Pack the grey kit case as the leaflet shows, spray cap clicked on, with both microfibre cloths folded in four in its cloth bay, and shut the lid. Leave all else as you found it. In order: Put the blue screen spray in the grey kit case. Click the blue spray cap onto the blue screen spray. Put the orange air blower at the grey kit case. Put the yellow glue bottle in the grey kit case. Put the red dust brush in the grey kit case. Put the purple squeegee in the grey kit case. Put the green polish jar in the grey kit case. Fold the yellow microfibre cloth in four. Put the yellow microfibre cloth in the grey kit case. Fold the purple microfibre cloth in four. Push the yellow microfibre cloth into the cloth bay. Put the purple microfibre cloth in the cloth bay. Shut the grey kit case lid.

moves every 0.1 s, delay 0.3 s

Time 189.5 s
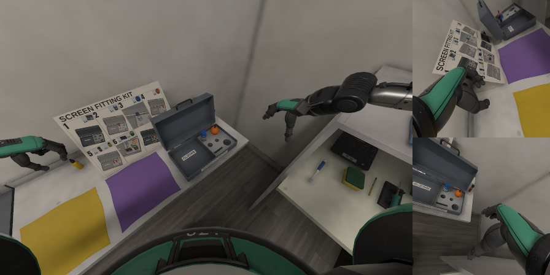C550 R562585341500600500464500593096t515488623i521606624m504606625r487607622l472604602e626515257 L364603318501600499442500418037t515479624i524427625m507427626r490460566l479461560e379558223

L481536523
L487547519
L494545513
L498531507
L500516503
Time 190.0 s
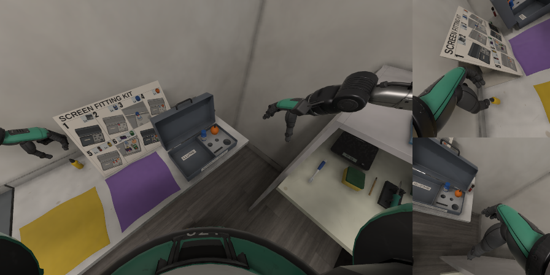C550 R562585341500600500464500593096t515488623i521606624m504606625r487607622l472604602e626515257 L351612331500600499443500418037t515479624i524427625m507427626r490460566l479461560e377556243

L501505501501500501500
hold
hold
L497501497
L495505493
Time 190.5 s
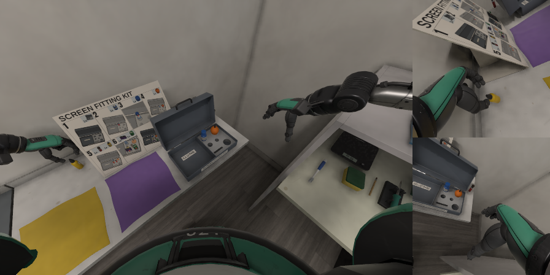C550 R562585341500600500464500593096t515488623i521606624m504606625r487607622l472604602e626515257 L349625334500600500443500418037t515479624i524427625m507427626r490460566l479461560e382562252

L496513494
L499520497
L500523500
L500521501
L500513501
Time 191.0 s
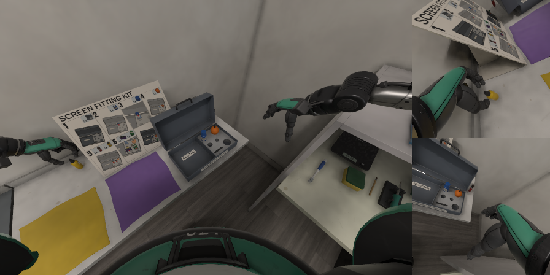C550 R562585341500600500464500593096t515488623i521606624m504606625r487607622l472604602e626515257 L348628333500600500443500418037t515479624i524427625m507427626r490460566l479461560e382563252

hold
hold
Lt500497500i500503500m500503500
Lt500495500i500505500m500506500
L500500500t500495500i500505500
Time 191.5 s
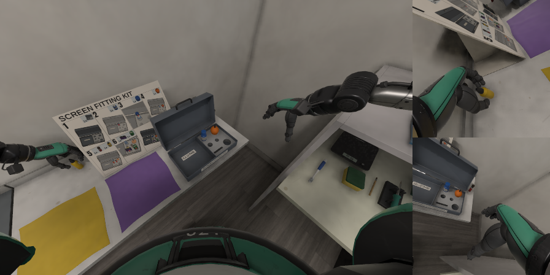C550 R562585341500600500464500593096t515488623i521606624m504606625r487607622l472604602e626515257 L348636333500600500443500418037t515479624i524427625m507427626r490460566l479461560e385565256

Lt500495500i500505500m500506500
Lt500496500i500505500m500506500
Lt500496500i500505500m500506500
Lt500496500i500505500m500506500
Lt500499499i500501499m500502499
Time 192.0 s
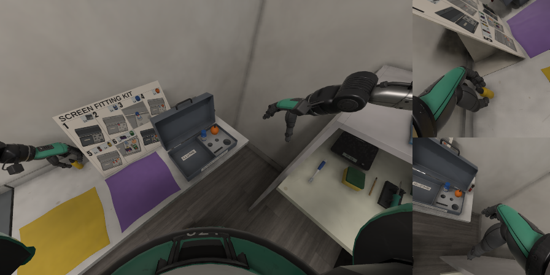C550 R562585341500600500464500593096t515488623i521606624m504606625r487607622l472604602e626515257 L348636333500600500443500418026t515474624i524433625m507434626r490460566l479461560e385565256

Lt501491498i499504499m500504498r500500499l500500499
Lt502483495i499506498m499507497r500500497l501500497
Lt502479493i499509497m499509496
Lr500500497l501500497
Li498511497m500510496r500500497
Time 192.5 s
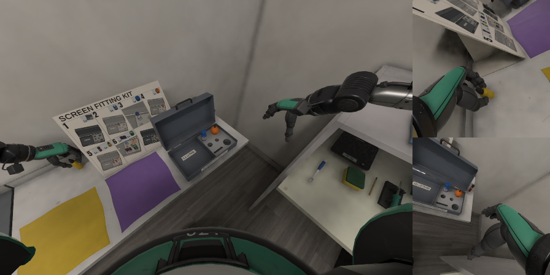C550 R562585341500600500464500593096t515488623i521606624m504606625r487607622l472604602e626515257 L348636333500600500443500418019t515472624i524437625m507439626r490460566l478461560e385565256

Lt501481494r500500497l500500498
Lr500500497l500500498
hold
Lm499510495r500499497l500499498
Le504504504
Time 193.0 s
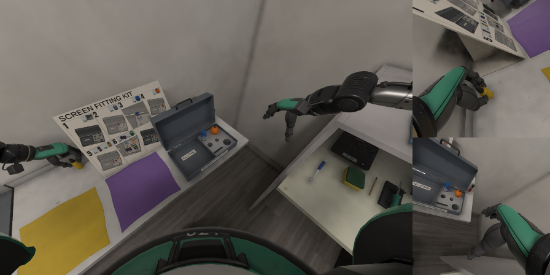C550 R562585341500600500464500593096t515488623i521606624m504606625r487607622l472604602e626515257 L348636333500600500443500418017t516470624i524437626m506439626r490460561l479461555e385565256

Le508509505
Lr499499499l500499498e508510506
Le508509506
L499499500e508508507
Lm500509496r500499499e509507508
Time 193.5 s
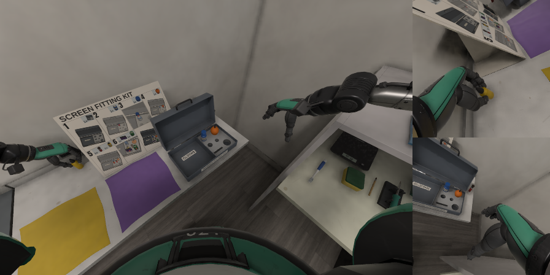C550 R562585341500600500464500593096t515488623i521606624m504606625r487607622l472604602e626515257 L348636333500600500443500418017t515470624i524438626m506439625r490459557l479459553e387567257

Le508507508
hold
hold
hold
hold
